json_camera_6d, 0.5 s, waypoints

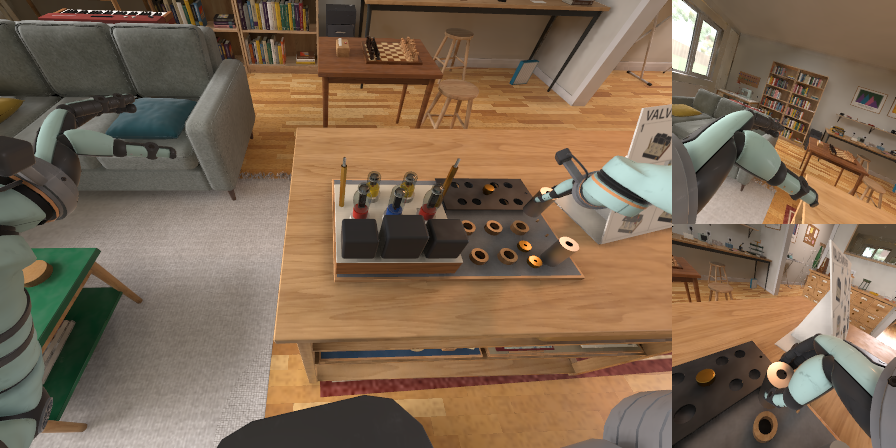R 465 -62 587, -23 22 95, 89 -34 30, 30, tips 13 17 104, 18 60 105, 3 61 105. L -234 -120 326, 61 -36 70, 67 71 -22, 81, tips 13 10 103, 18 -89 104, 3 -89 105. Base. Camera 512, 3 -62 -78
{"right": {"position": [0.465, -0.062, 0.587], "rotation": [-0.387, -0.915, 0.115, 0.892, -0.340, 0.297], "gripper": 0.030, "thumb": [0.013, 0.017, 0.104], "index": [0.018, 0.060, 0.105], "middle": [0.003, 0.061, 0.105]}, "left": {"position": [-0.234, -0.120, 0.326], "rotation": [0.415, -0.608, -0.677, 0.671, 0.707, -0.223], "gripper": 0.081, "thumb": [0.013, 0.010, 0.103], "index": [0.018, -0.089, 0.104], "middle": [0.003, -0.089, 0.105]}, "base": [0.000, 0.000, 0.000]}

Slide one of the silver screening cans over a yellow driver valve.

{"right": {"position": [0.304, -0.156, 0.568], "rotation": [-0.513, -0.856, 0.061, 0.801, -0.452, 0.392], "gripper": 0.015, "thumb": [0.014, 0.030, 0.101], "index": [0.018, 0.051, 0.103], "middle": [0.003, 0.056, 0.104]}, "left": {"position": [-0.234, -0.120, 0.327], "rotation": [0.415, -0.608, -0.677, 0.671, 0.707, -0.224], "gripper": 0.081, "thumb": [0.013, 0.010, 0.103], "index": [0.018, -0.089, 0.104], "middle": [0.003, -0.089, 0.105]}, "base": [0.000, 0.000, 0.000]}
